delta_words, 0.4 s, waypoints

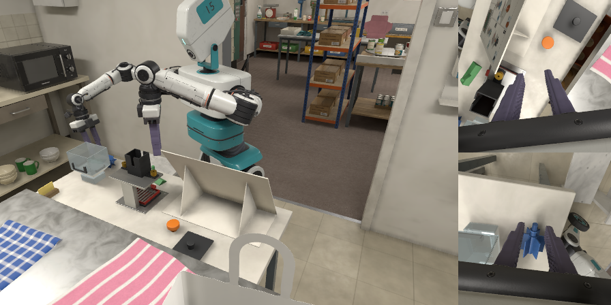R -664 732 1356, 23 97 -11, 45 -1 89, 36. L -243 493 919, 0 100 0, 16 0 -99, 36. Base. Camera 810, 0 48 88, 100 0 0

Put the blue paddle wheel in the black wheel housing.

R right 13 down 49 near 5 tipaway 0 L right 0 B500500500
